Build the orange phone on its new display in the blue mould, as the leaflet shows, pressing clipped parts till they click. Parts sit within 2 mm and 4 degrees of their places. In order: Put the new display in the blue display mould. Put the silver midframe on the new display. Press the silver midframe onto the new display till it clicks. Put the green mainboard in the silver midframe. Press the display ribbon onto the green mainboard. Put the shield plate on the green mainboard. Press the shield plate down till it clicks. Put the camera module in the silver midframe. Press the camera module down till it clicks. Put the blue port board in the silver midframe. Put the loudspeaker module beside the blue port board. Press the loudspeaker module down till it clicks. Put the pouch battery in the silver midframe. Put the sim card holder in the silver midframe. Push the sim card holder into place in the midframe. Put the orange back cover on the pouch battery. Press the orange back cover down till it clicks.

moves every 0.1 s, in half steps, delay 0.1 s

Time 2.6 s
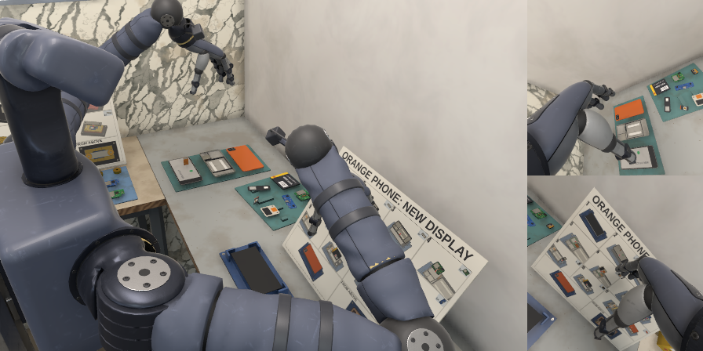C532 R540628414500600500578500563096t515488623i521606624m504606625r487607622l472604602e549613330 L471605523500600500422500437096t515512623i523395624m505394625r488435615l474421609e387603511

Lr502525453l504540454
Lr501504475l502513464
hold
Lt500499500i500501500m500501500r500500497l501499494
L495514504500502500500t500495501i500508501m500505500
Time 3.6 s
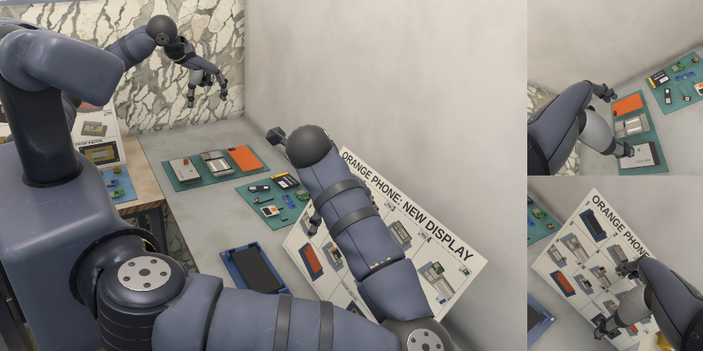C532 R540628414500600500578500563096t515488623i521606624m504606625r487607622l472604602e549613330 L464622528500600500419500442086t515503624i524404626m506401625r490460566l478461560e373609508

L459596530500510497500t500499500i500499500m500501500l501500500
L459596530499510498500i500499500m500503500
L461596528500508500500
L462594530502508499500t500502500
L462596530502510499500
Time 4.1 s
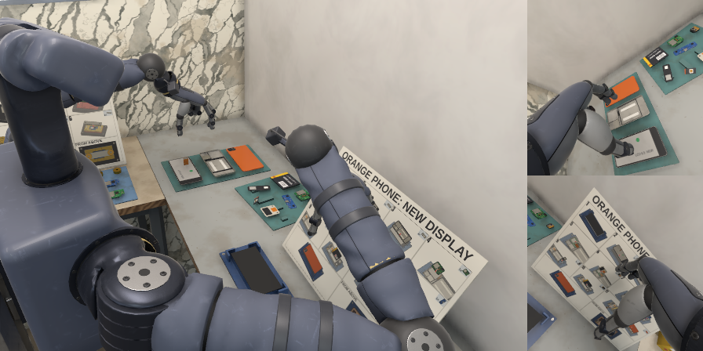C532 R540628414500600500578500563096t515488623i521606624m504606625r487607622l472604602e549613330 L454647536500600500414501449083t515502624i524404626m506404625r490460566l479461560e357611501

L459596530500510500500
L461596528500510500500
L464598526502508499500
L473588521502508499500
L484568512
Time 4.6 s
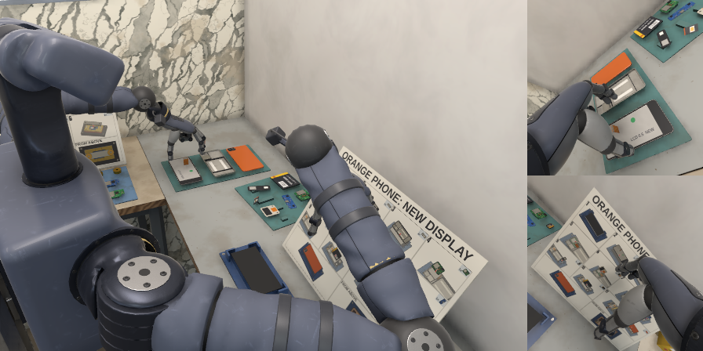C532 R540628414500600500578500563096t515488623i521606624m504606625r487607622l472604602e549613330 L444673543501600501410501457084t515503625i524404626m506404625r490460566l479461560e352611498

L494542505500502500500
L497518500
hold
hold
L500502500
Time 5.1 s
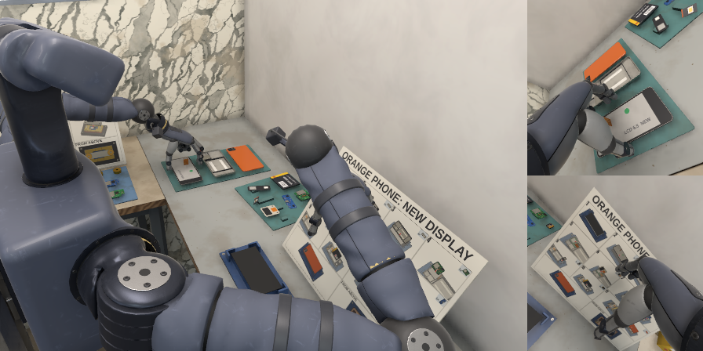C532 R540629414500600500578500563096t515488623i521606624m504606625r487607622l472604602e549613330 L443678544501600501409501458084t515503625i524404626m506404625r490460566l479461560e352612498

L500512500
L500524500
L500526500
L500518500
L499508498
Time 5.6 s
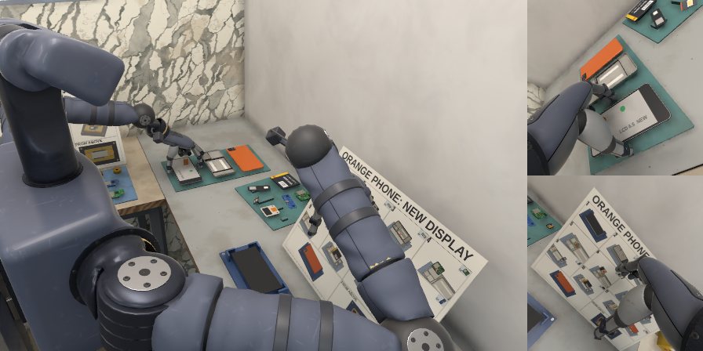C532 R540629414500600500578500563096t515488623i521606624m504606625r487607622l472604602e549613330 L443683544501600501409501458084t515503625i524404626m506404625r490460566l479461560e353613499

hold
hold
hold
Lt500496500i500504500m500505500
hold
Li500504500
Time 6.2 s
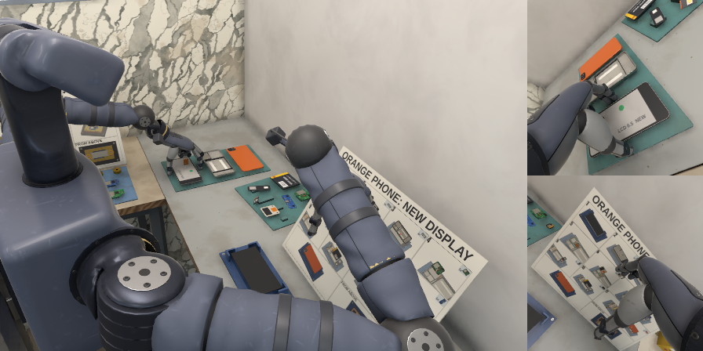C532 R540628414500600500578500563096t515488623i521606624m504606625r487607622l472604602e549613330 L443683544501600501409501458079t515501625i524407626m506407625r490460566l479461560e353613499

Lt500496500i500504500m501505500
Lt500496500i500504500
Lt500496500i500504500
Lt500495500m500502500
Lt500497500i500501500
Lt500493501i500502500m500504500r500499498l500500498
Lt500490500i500504500m500506499r500500497l500500497
Ll501500497
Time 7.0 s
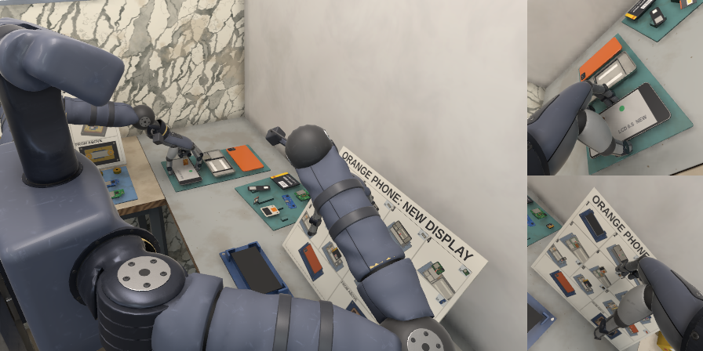C532 R540628414500600500578500563096t515488623i521606624m504606625r487607622l472604602e549613330 L443683544501600501409501458072t515498624i524411626m507412625r490460565l479461559e353613499

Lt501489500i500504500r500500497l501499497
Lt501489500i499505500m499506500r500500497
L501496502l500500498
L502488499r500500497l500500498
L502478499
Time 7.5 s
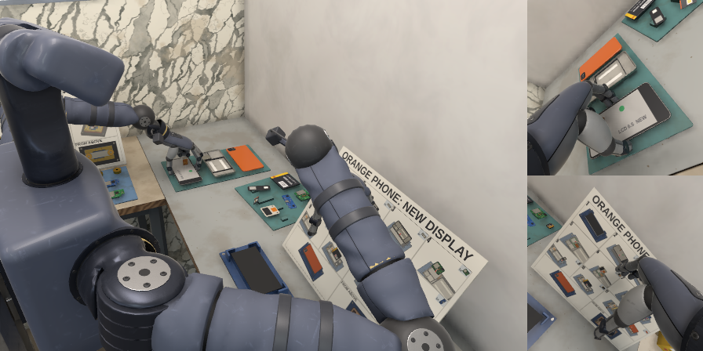C532 R540629414500600500578500563096t515488623i521606624m504606625r487607622l472604602e549613330 L443683544501600501409501458070t515497624i523412625m506412625r490460561l479460555e353613499

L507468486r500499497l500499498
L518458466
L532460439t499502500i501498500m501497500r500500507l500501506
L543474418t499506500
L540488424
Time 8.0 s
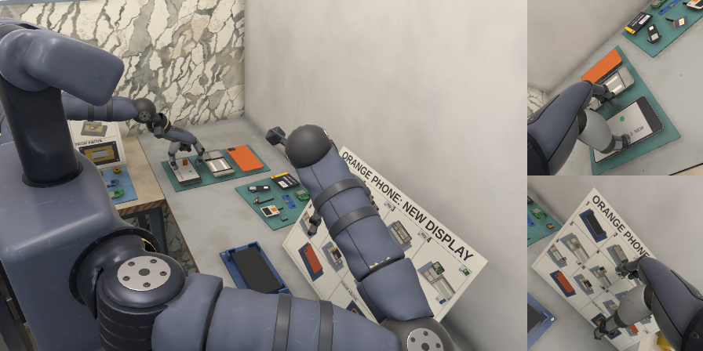C532 R540628414500600500578500563096t515488623i521606624m504606625r487607622l472604602e549613330 L448674534501600501409501458059t515489624i523415625m506416625r490460561l479461556e352611498

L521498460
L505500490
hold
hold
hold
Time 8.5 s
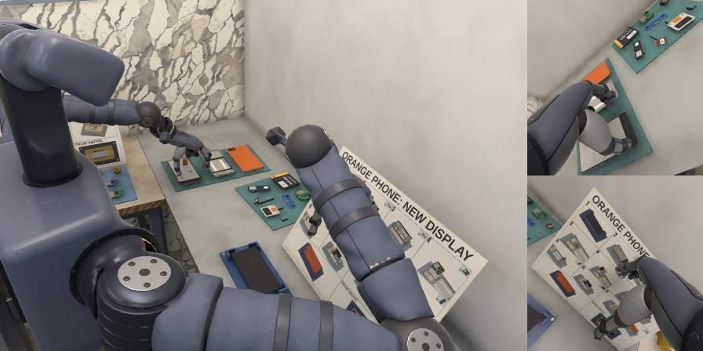C532 R540628414500600500578500563096t515488623i521606624m504606625r487607622l472604602e549613330 L452673527501600501409501458066t515493624i524413625m507413625r490460566l478461559e353612499

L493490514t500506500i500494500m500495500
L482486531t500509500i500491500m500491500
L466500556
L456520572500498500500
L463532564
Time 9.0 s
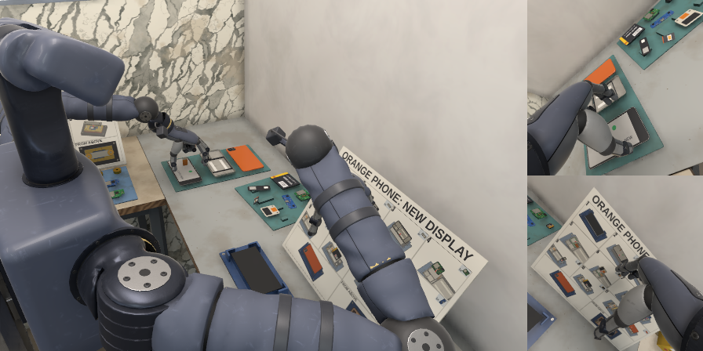C532 R540628414500600500578500563096t515488623i521606624m504606625r487607622l472604602e549613330 L447673535501600501409501458082t515502624i524405626m507405625r490460566l479461559e351610498

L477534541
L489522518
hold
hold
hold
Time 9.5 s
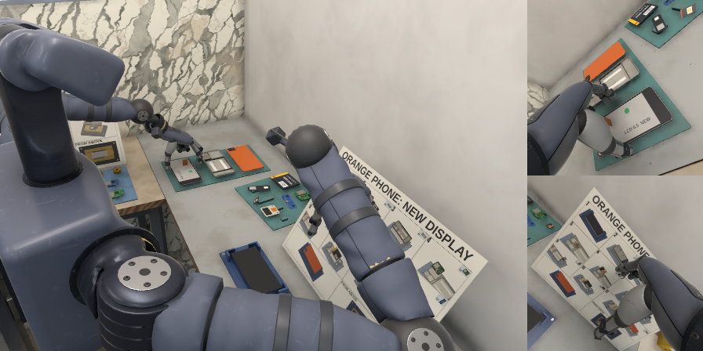C532 R540629414500600500578500563096t515488623i521606624m504606625r487607622l472604602e549613330 L443678543501600501410501457084t515503624i524404625m507404625r490460566l479461559e352611498

L502514499
L502526499
L502528499
L500518500
L500510500
